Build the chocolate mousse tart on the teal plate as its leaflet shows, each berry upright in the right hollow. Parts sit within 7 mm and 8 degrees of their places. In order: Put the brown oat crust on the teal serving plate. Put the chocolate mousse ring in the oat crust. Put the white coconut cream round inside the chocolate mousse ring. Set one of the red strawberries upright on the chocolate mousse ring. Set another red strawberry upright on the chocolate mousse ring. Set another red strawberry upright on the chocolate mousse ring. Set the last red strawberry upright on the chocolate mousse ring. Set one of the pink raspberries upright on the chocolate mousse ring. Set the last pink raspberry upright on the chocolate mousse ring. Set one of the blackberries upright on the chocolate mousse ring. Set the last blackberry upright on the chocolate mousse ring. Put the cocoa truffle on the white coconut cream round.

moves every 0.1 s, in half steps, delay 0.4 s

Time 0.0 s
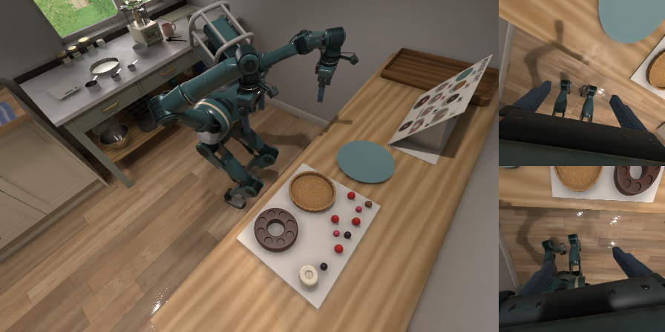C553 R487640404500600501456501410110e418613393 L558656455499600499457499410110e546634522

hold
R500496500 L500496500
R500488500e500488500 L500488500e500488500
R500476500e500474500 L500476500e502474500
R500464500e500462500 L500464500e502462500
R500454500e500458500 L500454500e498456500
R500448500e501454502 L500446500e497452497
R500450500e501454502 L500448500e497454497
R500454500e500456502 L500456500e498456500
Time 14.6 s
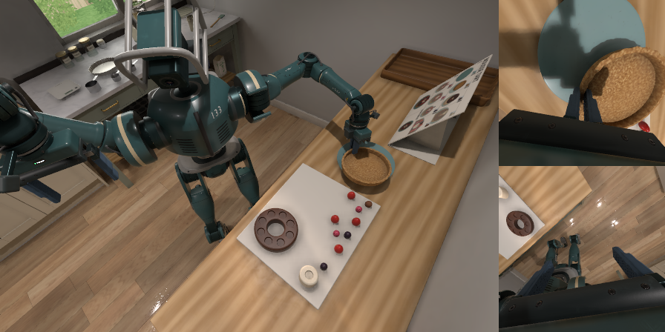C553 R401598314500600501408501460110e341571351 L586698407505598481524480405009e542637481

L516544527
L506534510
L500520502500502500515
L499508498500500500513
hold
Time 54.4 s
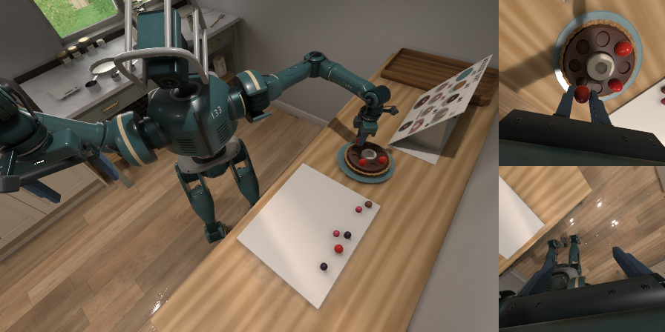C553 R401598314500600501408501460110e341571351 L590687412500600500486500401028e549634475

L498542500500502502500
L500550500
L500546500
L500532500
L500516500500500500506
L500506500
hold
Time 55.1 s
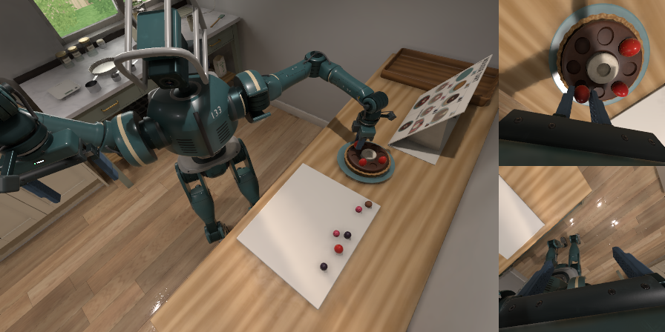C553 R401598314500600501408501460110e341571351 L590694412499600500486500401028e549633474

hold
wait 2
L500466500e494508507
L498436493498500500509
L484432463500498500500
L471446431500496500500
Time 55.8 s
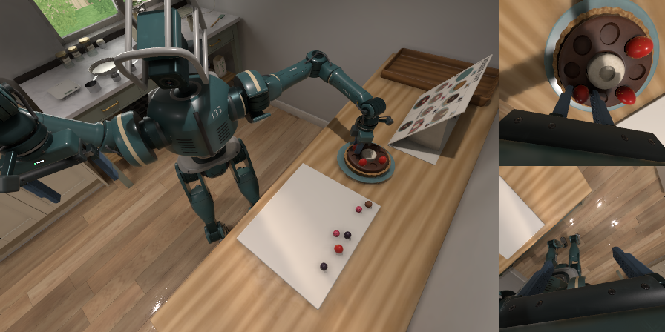C553 R401598314500600501408501460110e341571351 L590699412499600500486500401034e549633474

L465466407500496500500
L462484400500496500500
L459492398500494500500
L459496398
L459500398500496500500
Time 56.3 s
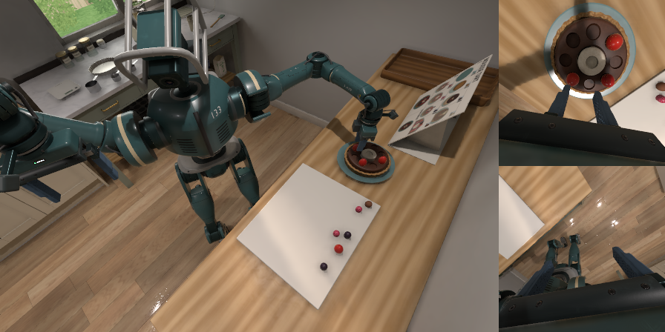C553 R401598314500600501408501460110e341571351 L587686405500600500487500401043e552633471

L461504398500494500500
L461508398498494500500
L461512398498496500500e516484407
L461516398498496500500e511484402
L461516398498496500500
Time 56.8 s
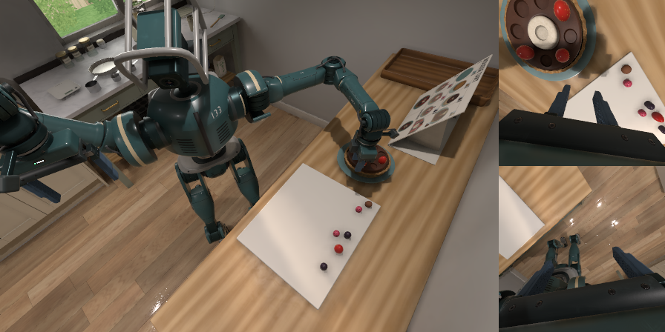C553 R401598314500600501408501460110e341571351 L578684380500600500491500400043e562629451

L460520400500496500500
L460520400498494500500
L460522400498494500500
L460522400498496500500
L460526400500496500500
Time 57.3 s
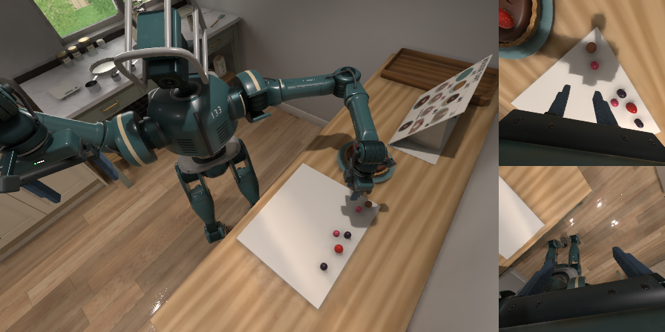C553 R401598314500600501408501460110e341571351 L566687350500600500496500400043e567626425

L463526407500496500500
L469522423498496500500
L479516443
L489508469
hold
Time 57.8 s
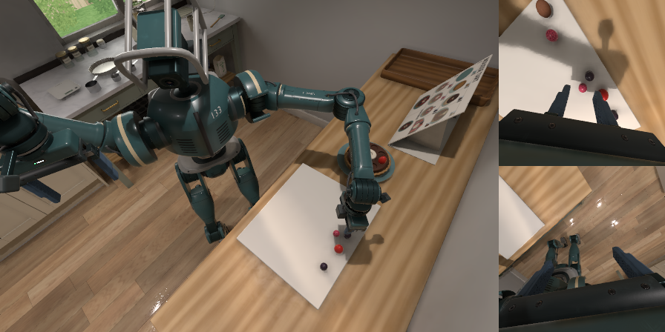C553 R401598314500600501408500460110e341571351 L556693323500600500501500400043e561627397

hold
hold
hold
hold
hold
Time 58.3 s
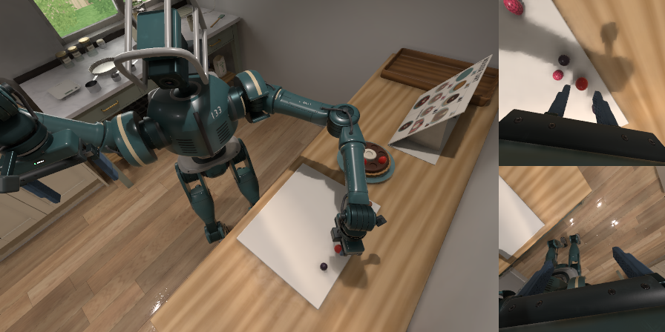C553 R401598314500600501408501460110e341571351 L550697310500600500503500400043e555630384

L502524499
L502548499502500500500
L502552499e492514490
L500540498e494508492
L500522500e498506500
Le500506500
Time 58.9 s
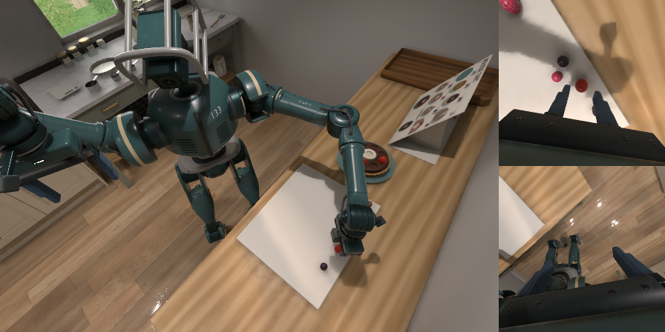C553 R401598314500600501408501460110e341571351 L551700310500600500502500400043e555631384

hold
L500498500500500500483
hold
hold
hold
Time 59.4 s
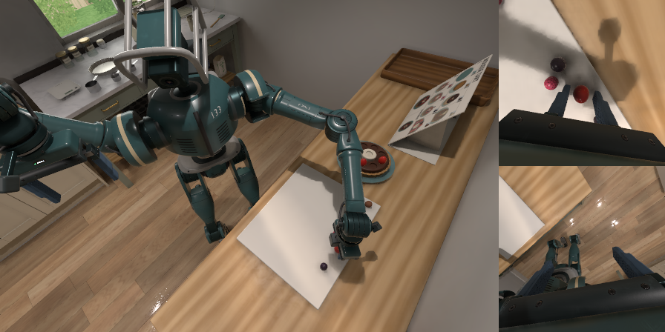C553 R401598314500600501408501460110e341571351 L551707310500600500503500400043e554634383

hold
hold
L500468500
L503436505
L516424528500496500500
L532434557500494500500
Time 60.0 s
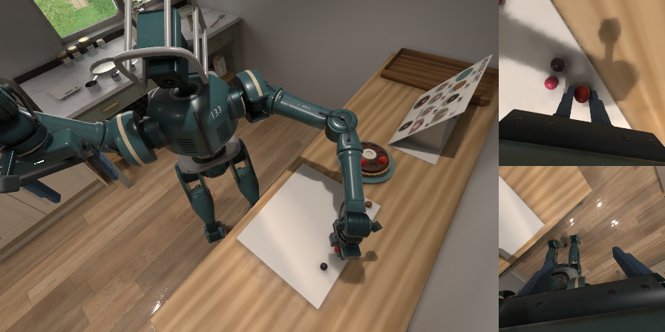C553 R401598314500600501408501460110e341571351 L551707310500600500503500400028e554633383

L545452577500494500500
L551472586500494500500
L554482593500492500500
L553486595502492500500
L554488593502494500500
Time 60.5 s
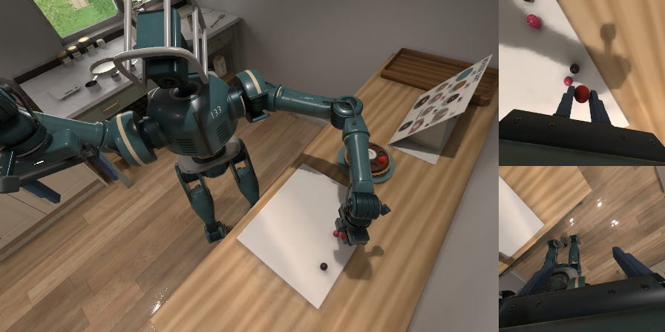C553 R401598314500600501408501460110e341571351 L555692318500600500505500400028e558627390

L554490593500494500500
L554492593500492500500
L554492593502494500500
L554494593502494500500
L556498594500492500500
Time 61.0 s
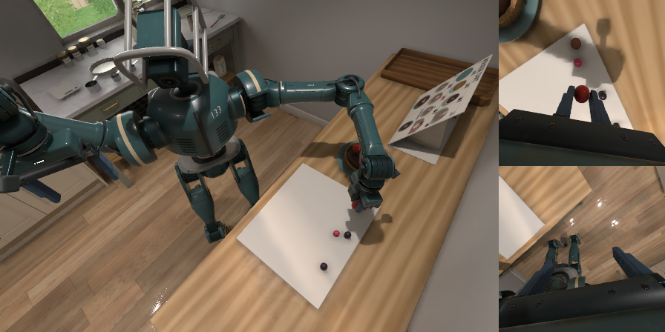C553 R401598314500600501408501460110e341571351 L570687343500600500511500401028e566626415

L556500594500492500500
L553500595502494500500
L553500595502494500500
L554502593500494500500
L554502593500492500500
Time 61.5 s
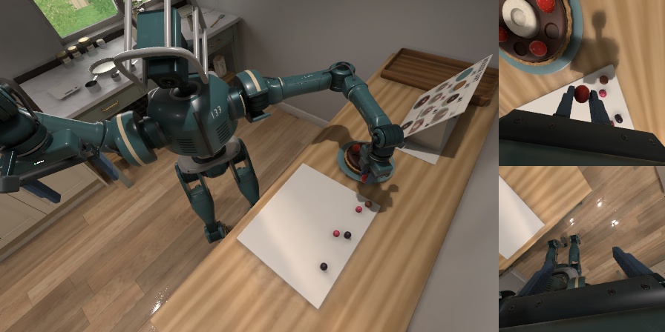C553 R401598314500600501408501460110e341571351 L584686368500600499518499402028e566627439

L554504593500492500500e476512548
L554504593500494500500e478514542
L553504589500494500500e482510533
L542504574502494500500e486506523
L530504555
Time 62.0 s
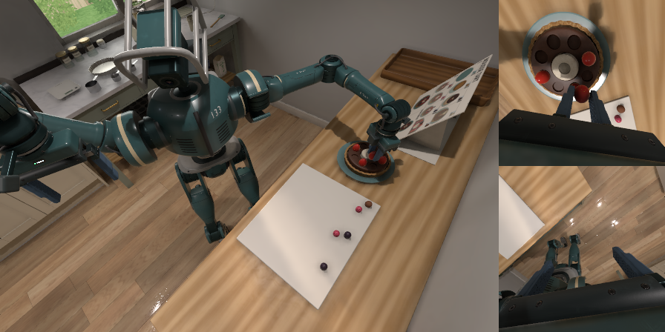C553 R401598314500600501408501460110e341571351 L598686394500600500524500403028e560629457

L516502528
hold
hold
hold
hold
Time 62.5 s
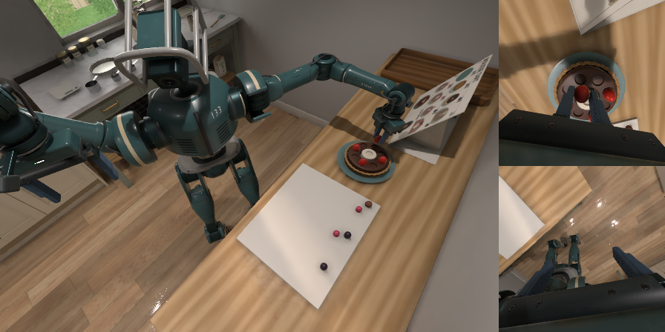C553 R401598314500600501408501460110e341571351 L609687413500600500528500404028e556632465

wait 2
L500520500
L502542500500498500500
L502550500
L500544498
L500530500
L500516500498500500506
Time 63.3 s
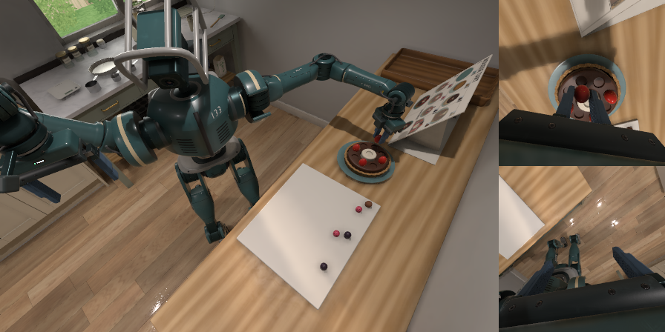C553 R401598314500600501408501460110e341571351 L610689413500600500528500404028e556632465

hold
hold
hold
hold
hold
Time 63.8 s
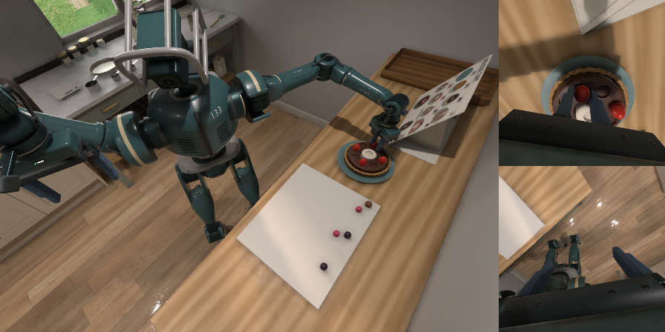C553 R401598314500600501408501460110e341571351 L610698413500600500529500404028e556632464

L500466500
L496434493500498500503
L482430465500494498500
L467444432502490499500
L456464409502486500500
L452484402500486500500
L450500400500486500500
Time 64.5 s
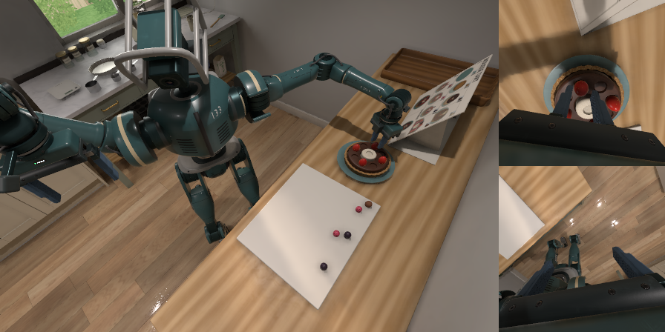C553 R401598314500600501408501460110e341571351 L609692413500600499530499404037e556631465

L450508400500486502500
L450518400500486502500
L452524402500486500500
Re500500500 L451528404500486500500e518488426
L453530404498486500500
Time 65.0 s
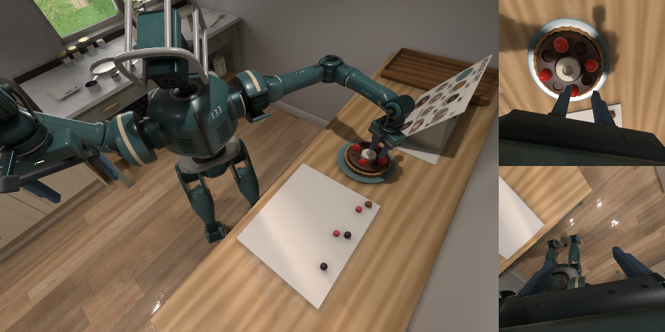C553 R401598314500600501408501460110e341571351 L598683390501600500540500409037e561629455

L455532405498486500500
L454538409500486500500
L463532423500488500500
L472524444500492500500
L486512472498496500500
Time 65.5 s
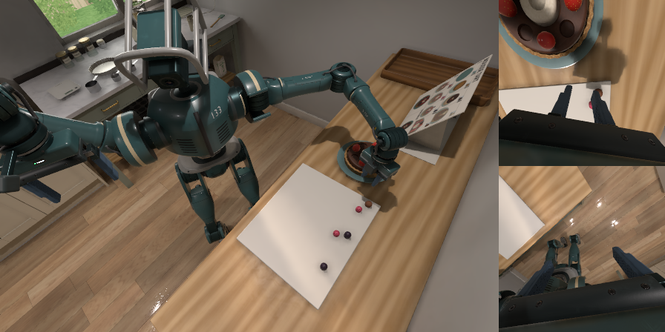C553 R401598314500600501408501460110e341571351 L585690363500600500552500415037e566627435

hold
L500498500
hold
hold
L500500500
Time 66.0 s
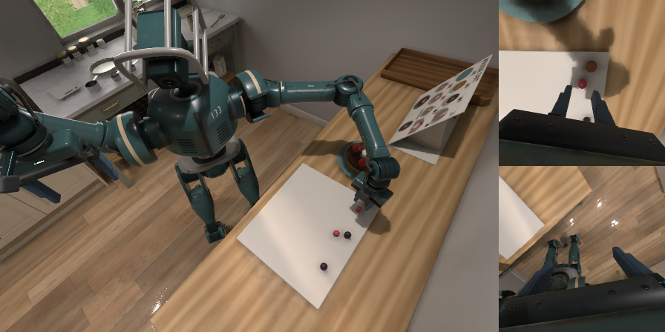C553 R401598314500600501408501460110e341571351 L577697346500600501560501420037e567628419

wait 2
L502526499
L502548499500500502500
L502552499
L502540499
L500522500
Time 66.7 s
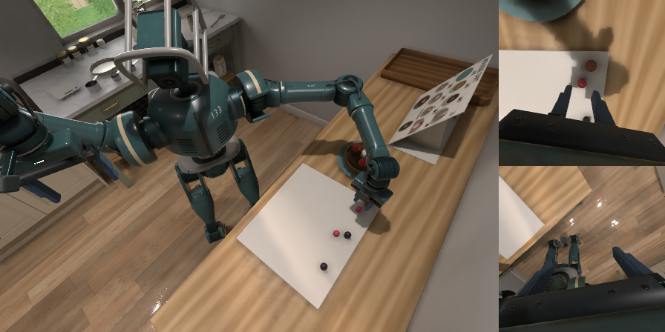C553 R401598314500600501408501460110e341571351 L577697346500600500560500420037e567628419

hold
hold
L500500500500500500482
hold
hold
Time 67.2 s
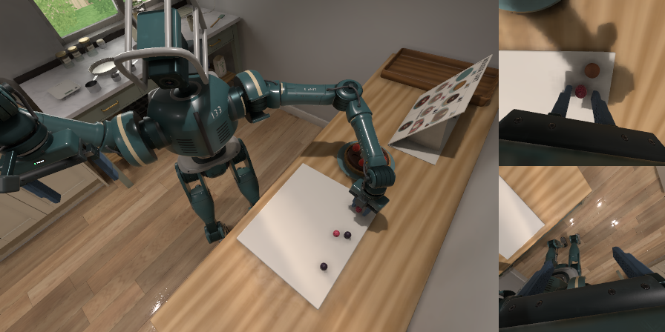C553 R401598314500600501408501460110e341571351 L577707346500600500560500420037e566632417

hold
hold
hold
L500468500
L502434507500498500500
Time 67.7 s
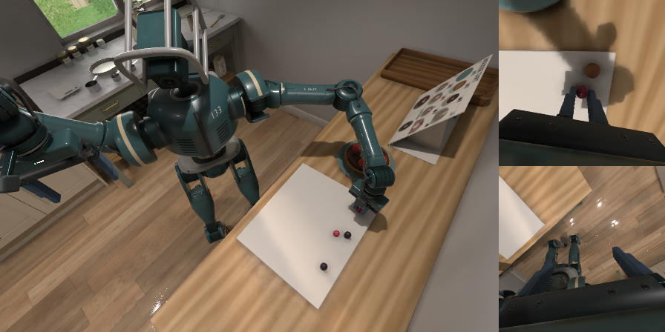C553 R401598314500600501408501460110e341571351 L577707346500600500560500420021e566632417

L514416528500486500500
L528422554500474500500
L541442576500468500500
L551462588500466500500
L553480595500466500500
L553490597500466500500
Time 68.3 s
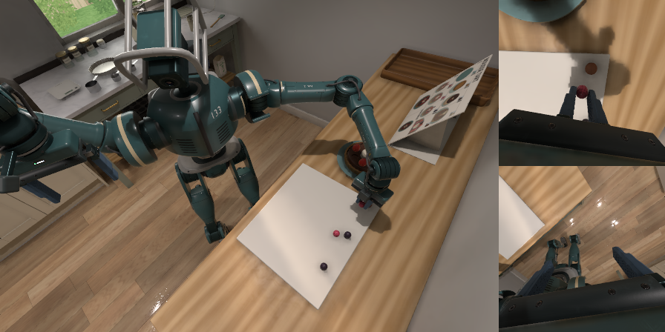C553 R401598314500600501408501460110e341571351 L578696348500600500563500422021e567628421

L553498597502466500500
L552504593502468500500
L543506578500472500500
L532506557500480500500
L517504531502490499500
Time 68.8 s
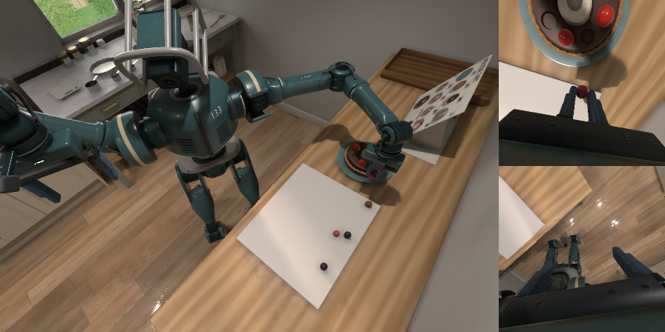C553 R401598314500600501408501460110e341571351 L591686371500600499584500445021e565628442

hold
L500500500500500500500
hold
hold
hold
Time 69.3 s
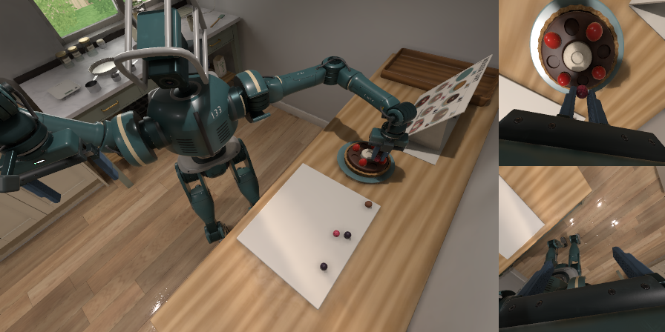C553 R401598314500600501408501460110e341571351 L601687389500600500593500465021e562629453

hold
L500522500
L502544500
L502550500
L500544498
L500530498
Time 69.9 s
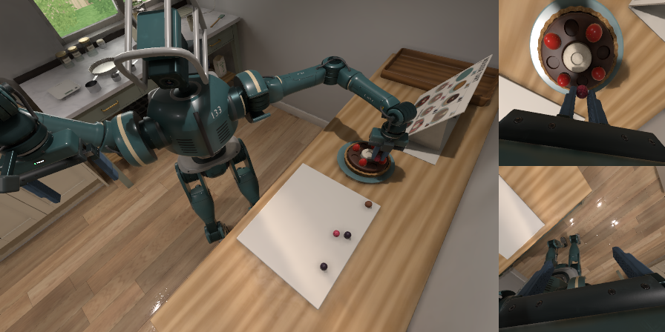C553 R401598314500600501408501460110e341571351 L601687389500600500594500465021e562629453

L500516498500500500506
L500506500
hold
hold
hold
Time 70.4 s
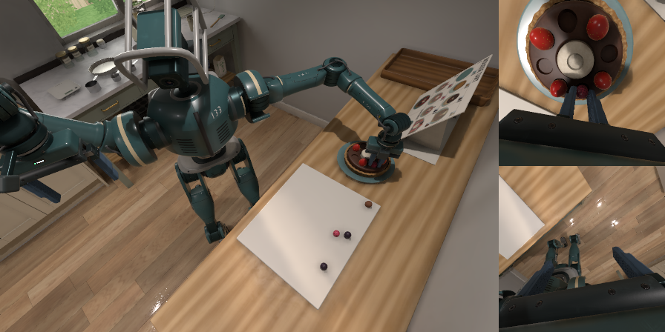C553 R401598314500600501408501460110e341571351 L601698389500600500594500465021e562630452

hold
L500470500
L497438495500502500500
L478430472500510500500
L458444445500520500509
L444464425500526500500
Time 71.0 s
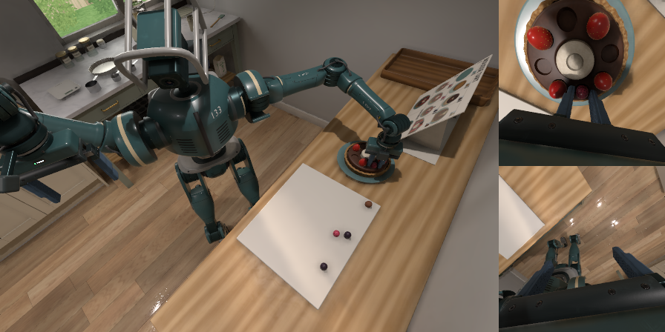C553 R401598314500600501408501460110e341571351 L601699389500600500593500464027e562630452

Re500500500 L438482417502528500500e515486448
L436494417502528500500
L438498415500526500500
L436510417500526500500
L436514415498526500500
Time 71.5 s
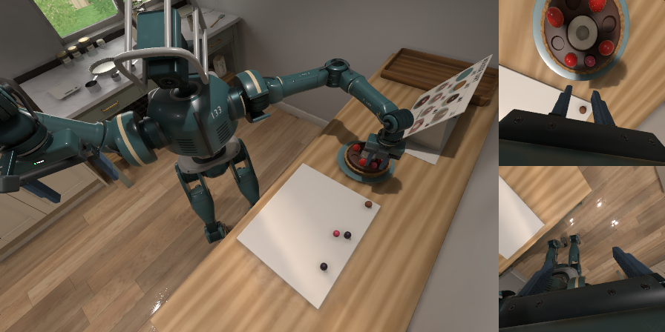C553 R401598314500600501408501460110e341571351 L592684377500600500587500451036e563629448

L436520415500526500500
L438524417500526500500
L437526419500526502500
L439528420498526501500e491500420
L439530420498526500500e485500416
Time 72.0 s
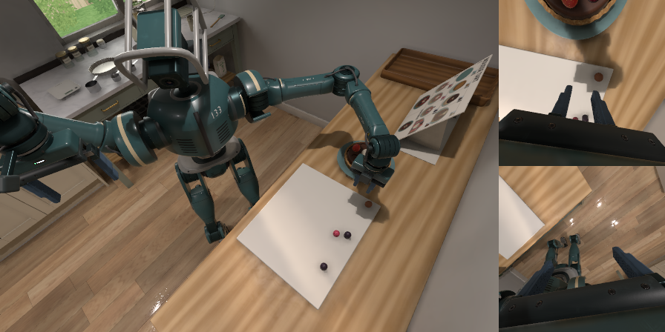C553 R401598314500600501408500460110e341571351 L575686354501600500572500431036e567626430

L443530422500526500500
L451526437500522500500
L466520455498516500500
L483510475
hold
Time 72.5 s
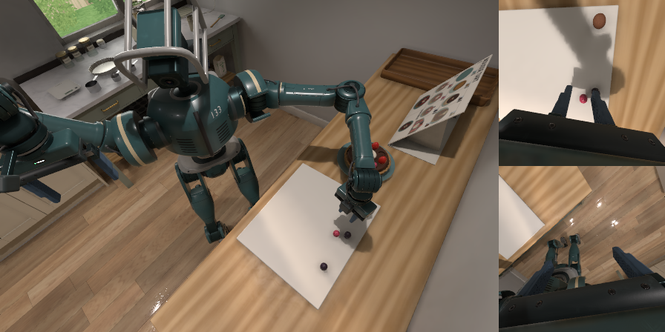C553 R401598314500600501408500460110e341571351 L558694332500600500553500415036e565626408

hold
hold
hold
hold
hold
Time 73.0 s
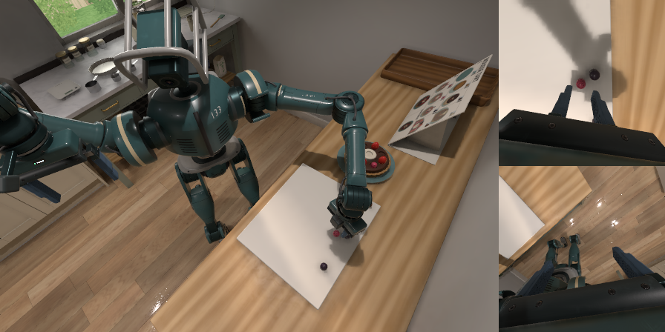C553 R401598314500600501408501460110e341571351 L552697324500600500545500411036e561628397

L498524500
L498548500501500502500
L500554500
L500542500
L500522500
hold
L500500500
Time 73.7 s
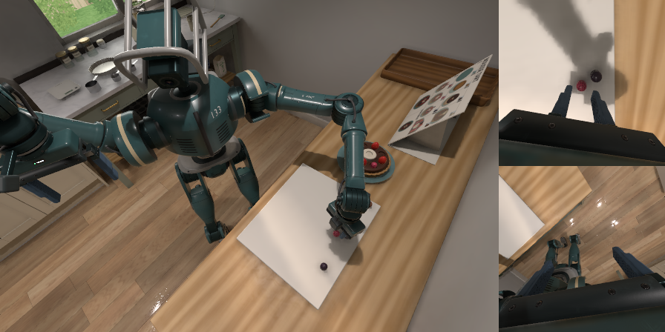C553 R401598314500600501408501460110e341571351 L552702324500600500545500411036e561630396

L500500500500500500483
hold
hold
hold
hold
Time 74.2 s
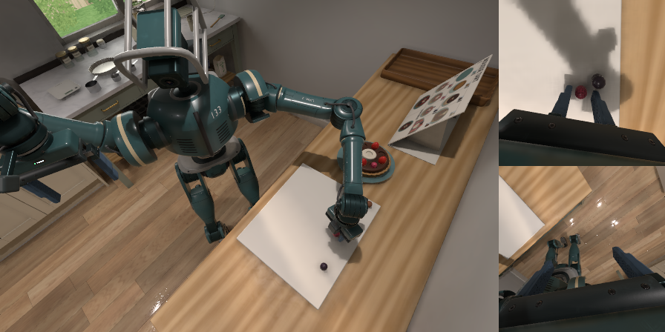C553 R401598314500600501408501460110e341571351 L552708324499600500545501411036e561633395

hold
L500468500
L503438505
L514424528498492500500
L528432554500484500500
L539450575500480500500
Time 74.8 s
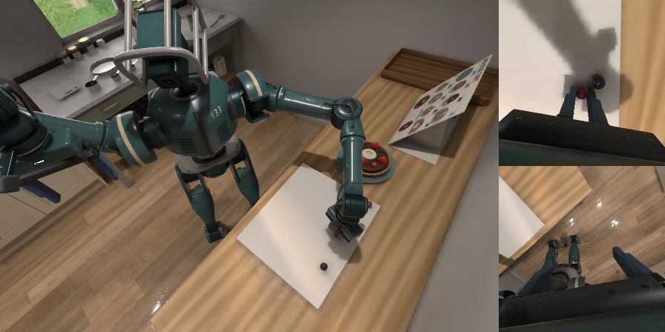C553 R401598314500600501408501460110e341571351 L552707324499600501545501411021e561633395

L544470589500480500500
L547482594502480500500e514494596
L549484594502478500500e507492592
L549486594500478500500
L549490594500478500500
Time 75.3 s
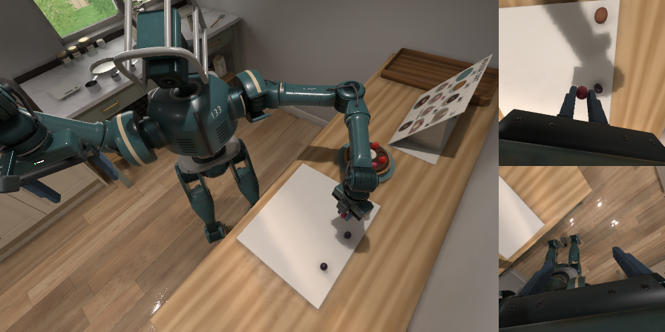C553 R401598314500600501408501460110e341571351 L558691336500600499555500417021e565626408

L549494594502480500500
L547494594502480500500
L549496594500480498500
L549498596500478498500
L549500596502478500500
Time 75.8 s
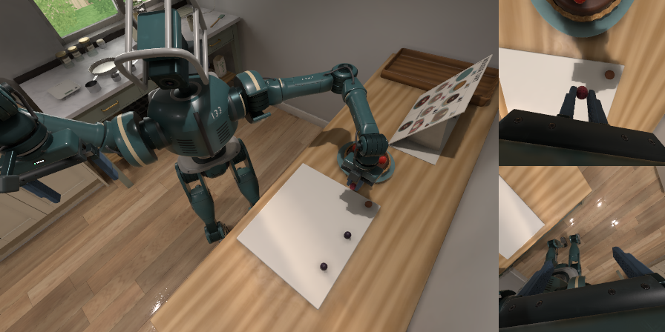C553 R401598314500600501408501460110e341571351 L571687361500600499571500429021e566626434

L549502594502480500500
L549504594500480500500
L547504594500478500500
L547502594500478500500
L546504589502480500500
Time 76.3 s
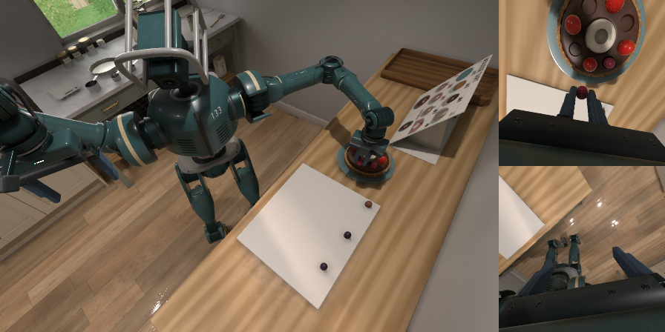C553 R401598314500600501408501460110e341571351 L584686387500600500583500444021e560630456

L538504575502484499500e476512531
L528504554500488498500
L516502528500494500500
hold
hold
